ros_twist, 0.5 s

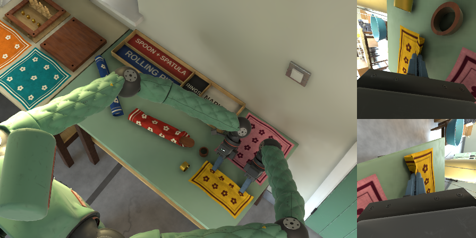R 669 -374 21, -72 0 -69, -69 0 72, 2. L 673 -228 22, -71 0 -70, 70 -1 -71, 2. Base. Camera 16 -562 1809, 36 30 -88, 64 -77 0

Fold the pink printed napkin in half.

right_twist: {linear: {x: 0.005, y: 0.000, z: 0.007}, angular: {x: 0.01, y: 0.00, z: 0.00}}
right_gripper: {position: 0.016}
left_twist: {linear: {x: 0.006, y: -0.001, z: 0.008}, angular: {x: 0.00, y: 0.00, z: 0.00}}
left_gripper: {position: 0.016}
cmd_vel: {linear: {x: 0.000, y: 0.000}, angular: {z: 0.000}}
